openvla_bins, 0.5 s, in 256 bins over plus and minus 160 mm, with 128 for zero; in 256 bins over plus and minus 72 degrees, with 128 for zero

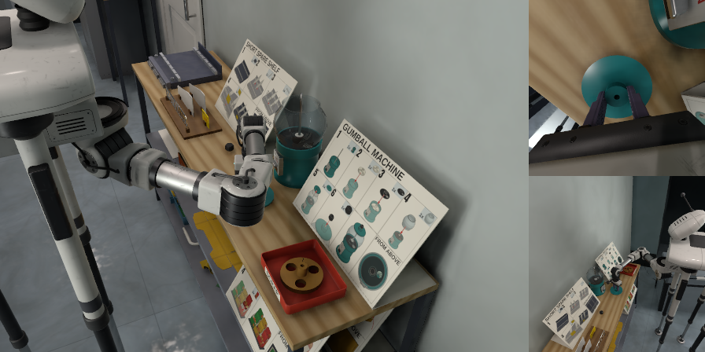R -32 45 1402, 0 80 60, 100 -2 4, 37. Camera 909, 0 -80 -60

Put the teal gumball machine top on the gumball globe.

128 85 96 128 130 130 0
